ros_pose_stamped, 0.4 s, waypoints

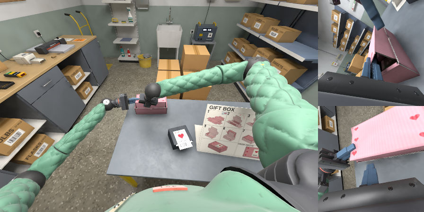R 657 -45 134, 43 21 -88, -16 -94 -30, 0. L 744 3 108, 13 -98 -14, -31 9 -95, 5. Base. Head -13 47. Camera 141 -17 678, 66 -16 -74, -23 -97 0
right_pose: {position: {x: 0.6565, y: -0.0450, z: 0.1339}, orientation: {x: -0.963, y: 0.109, z: -0.208, w: 0.132}}
right_gripper: {position: 0.0000}
left_pose: {position: {x: 0.7436, y: 0.0035, z: 0.1084}, orientation: {x: 0.164, y: -0.738, z: 0.653, w: 0.055}}
left_gripper: {position: 0.0049}
base: {forward: 0.0000, left: 0.0000, turn_left: 0.000}
head: {pan: -0.233, tilt: 0.821}

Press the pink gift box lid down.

right_pose: {position: {x: 0.6807, y: -0.0953, z: 0.1626}, orientation: {x: -0.977, y: 0.109, z: -0.158, w: 0.095}}
right_gripper: {position: 0.0002}
left_pose: {position: {x: 0.7427, y: 0.0017, z: 0.1074}, orientation: {x: 0.163, y: -0.738, z: 0.653, w: 0.056}}
left_gripper: {position: 0.0000}
base: {forward: 0.0001, left: 0.0002, turn_left: 0.002}
